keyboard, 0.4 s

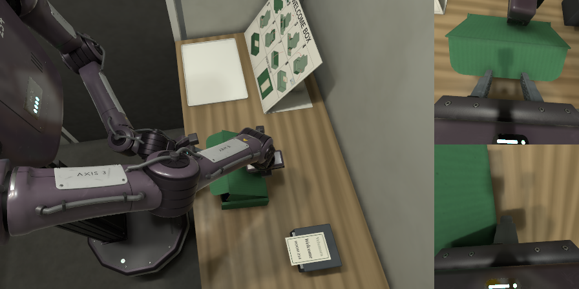R 139 921 342, 23 96 15, 96 -25 9, 0. L -60 843 328, 62 78 6, 10 0 -100, 50. Base. Camera 1775, -3 91 42, 100 3 0

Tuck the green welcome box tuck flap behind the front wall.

R> l2 L> d19 f8 w2
